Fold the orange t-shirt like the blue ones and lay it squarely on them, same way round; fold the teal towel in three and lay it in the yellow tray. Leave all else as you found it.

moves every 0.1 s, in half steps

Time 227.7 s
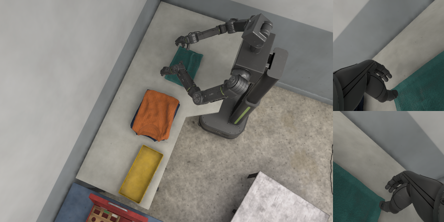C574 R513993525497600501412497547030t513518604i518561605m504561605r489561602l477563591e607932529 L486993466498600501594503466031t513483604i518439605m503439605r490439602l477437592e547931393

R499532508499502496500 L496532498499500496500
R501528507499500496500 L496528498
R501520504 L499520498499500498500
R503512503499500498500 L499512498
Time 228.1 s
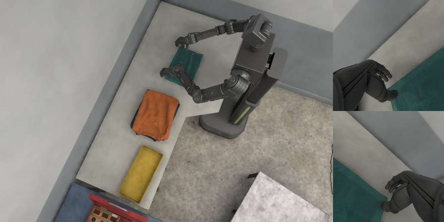C574 R513998526500600500412500548030t513518604i518561605m504561605r489561602l477563591e606932527 L485998466500600500594500466031t513483604i518439605m503439605r490439602l477437592e547931396

hold
hold
hold
hold
R500506497 L502506496
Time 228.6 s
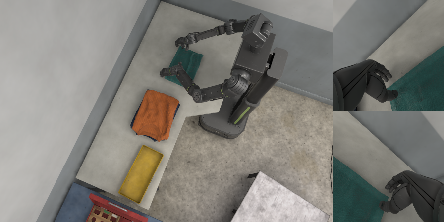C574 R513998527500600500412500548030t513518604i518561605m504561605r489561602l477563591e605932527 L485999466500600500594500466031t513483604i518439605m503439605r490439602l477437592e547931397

R499514498 L501514494
R499520498 L502520493
R499520498 L501520494
R500514500 L502516496
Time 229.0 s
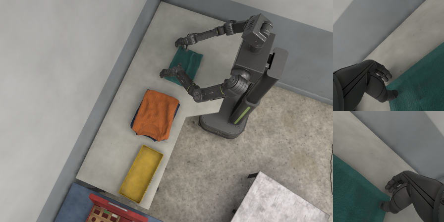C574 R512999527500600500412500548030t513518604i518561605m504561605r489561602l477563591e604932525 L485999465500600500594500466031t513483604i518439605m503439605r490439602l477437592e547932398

hold
R502502499
hold
hold
hold
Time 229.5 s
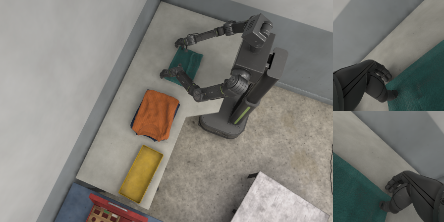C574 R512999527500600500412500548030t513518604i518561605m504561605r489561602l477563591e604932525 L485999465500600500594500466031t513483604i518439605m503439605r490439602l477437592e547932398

R502500499
R502502499 L502502499
R502504499 L502504499
R502504499 L502506499
R502506499 L502506499
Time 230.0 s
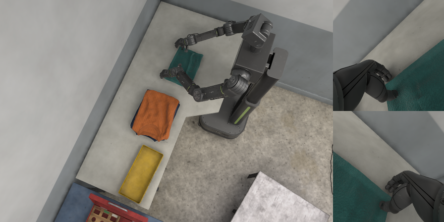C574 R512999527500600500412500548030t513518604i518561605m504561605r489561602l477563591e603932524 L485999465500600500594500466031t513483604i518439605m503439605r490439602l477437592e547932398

R502506499 Lt500499500
hold
hold
Rt500500501 Lt499499500
hold
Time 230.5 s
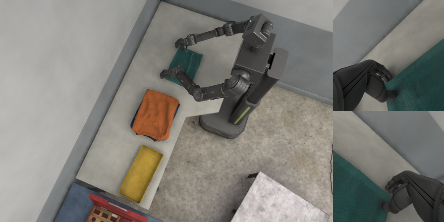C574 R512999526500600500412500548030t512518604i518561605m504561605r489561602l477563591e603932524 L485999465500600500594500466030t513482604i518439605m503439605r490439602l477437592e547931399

hold
R503504500t501505500i500495500m500495500r500495500l500494500 Lt500495500i500504500m500505500r500505500l500505500
Rt501506500 L500504497500500500500
Ri500495500m500495500r500495500 Li500505500m500505500r500505500
Rt500506500i500495500m500495500r500495500l500495500 Lt500495500i500505500m500505500r500505500l500505500
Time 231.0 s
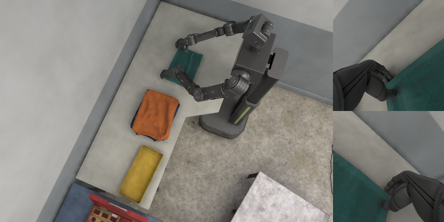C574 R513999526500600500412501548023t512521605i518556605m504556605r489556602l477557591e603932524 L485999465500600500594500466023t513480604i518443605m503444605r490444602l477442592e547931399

Rt500506500i500495500m500495500r500495500l500496500 Li500505500m500505500r500505500l500505500
Ri500495500m500495500r500495500l500496500 Lt500495500i500505500m500505500r500505500l500505500
Rt500507500i500495500m500495500r500494500l500496500 Lt500495500i500505500m500505500r500505500l500505500
R500504500t501502499i500495500m500495500r500494500l500496500 Lt500495500i500505500m500505500r500505500l500505500
